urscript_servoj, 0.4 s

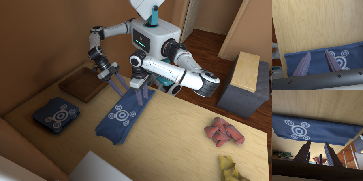R joints 92 0 -87 72 -59 67 -51, 393 204 104, -30 57 -77, -88 -47 0, 50. L joints 106 70 -89 125 -77 107 -5, 333 319 102, -7 12 -99, 88 47 -1, 51. Torso joints 204. Base. Camera 635 734 690, -37 -60 -71, -85 53 0
servoj([1.6085, -0.0020, -1.5101, 1.2535, -1.0267, 1.1687, -0.8934]) # right
rq_move(154) # right
servoj([1.8521, 1.2130, -1.5582, 2.1815, -1.3367, 1.8758, -0.0902]) # left
rq_move(154) # left
set_torso([0.204])
set_base([0.000, 0.000, 0.0000])

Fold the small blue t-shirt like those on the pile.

servoj([1.6097, -0.0002, -1.5103, 1.2593, -1.0282, 1.1657, -0.8897]) # right
servoj([1.8533, 1.2151, -1.5572, 2.1854, -1.3360, 1.8761, -0.0884]) # left
set_base([0.043, 0.000, 0.0001])
